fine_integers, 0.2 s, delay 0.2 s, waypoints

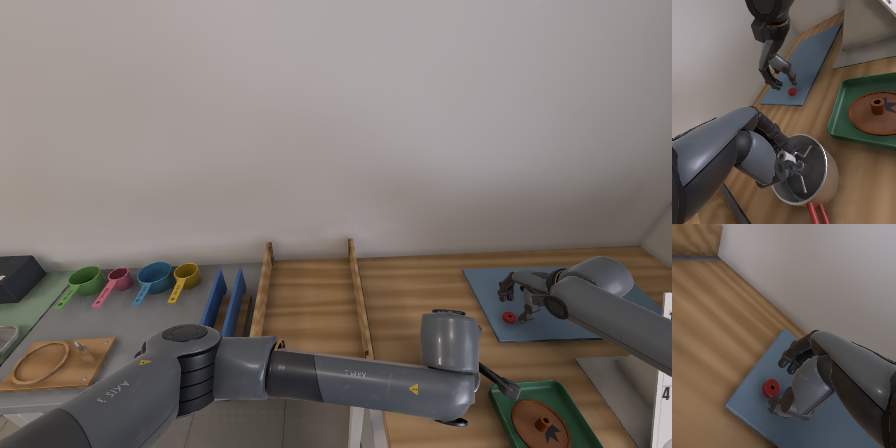R 656 -360 65, 1 0 -100, 97 23 1, 46, tips 16 16 124, 26 78 125, 6 78 125, -13 40 67. L 486 -186 90, 2 -2 -100, -87 49 -3, 9, tips 17 -33 123, 24 -57 125, 6 -58 124, -14 -43 57. Base. Camera 138 9 650, 81 8 -59, 10 -99 0
65551,-36024,6497,19518,24562,124,4578,1618,1555,12350,2633,7753,12482,560,7813,12481,-1312,4047,6678,48646,-18552,8973,-15824,27012,-389,855,1689,-3264,12283,2442,-5735,12464,560,-5803,12444,-1352,-4252,5666,0,0,0

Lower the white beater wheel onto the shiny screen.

65542,-36014,6556,19517,24560,123,4580,1627,1542,12318,2638,7696,12449,560,7766,12474,-1323,4022,6642,48278,-18575,8959,-15788,26931,-446,0,1798,-4594,11872,2444,-5243,12318,560,-4918,12046,-1337,-4226,5643,1,-4,-3
